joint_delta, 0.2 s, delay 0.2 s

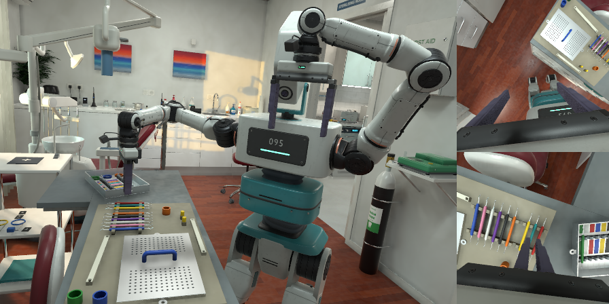R joints 56 104 -57 116 -83 87 48, 303 -495 81, 0 0 -100, -56 -83 0, 14. L joints 156 27 -103 95 -31 104 -112, 287 103 400, 0 0 -100, 0 -100 0, 128. Torso joints 368. Base. Camera 1075 347 497, -85 -48 -21, -50 86 9

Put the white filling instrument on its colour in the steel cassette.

R508297573484432614728500 L500501500500500500500500 B500500500
